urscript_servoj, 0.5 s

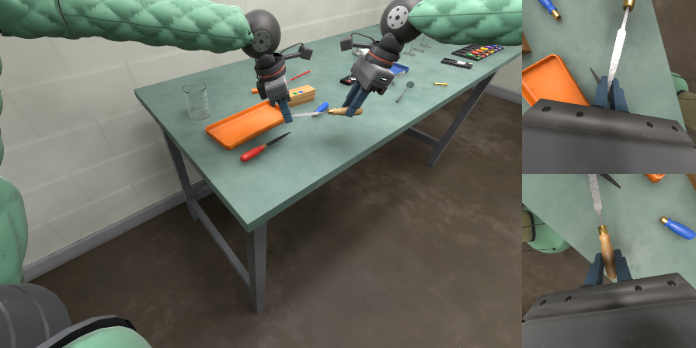R joints 113 34 -110 102 121 -68 131, 745 -24 954, -10 28 -95, 94 34 0, 20. L joints 115 49 -111 120 102 -60 -4, 693 125 935, 15 -33 -93, -94 -33 -4, 7. Torso joints 510. Camera 141 27 1271, 68 21 -70, 30 -95 0
servoj([1.9799, 0.5858, -1.9142, 1.7881, 2.1102, -1.1888, 2.2785]) # right
rq_move(208) # right
servoj([2.0021, 0.8613, -1.9303, 2.0890, 1.7815, -1.0460, -0.0757]) # left
rq_move(239) # left
set_torso([0.510])

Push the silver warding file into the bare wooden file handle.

servoj([1.9786, 0.5853, -1.9133, 1.7867, 2.1113, -1.1889, 2.2771]) # right
rq_move(255) # right
servoj([2.0910, 0.7739, -1.9908, 2.1523, 1.5262, -1.1142, 0.1173]) # left
rq_move(255) # left
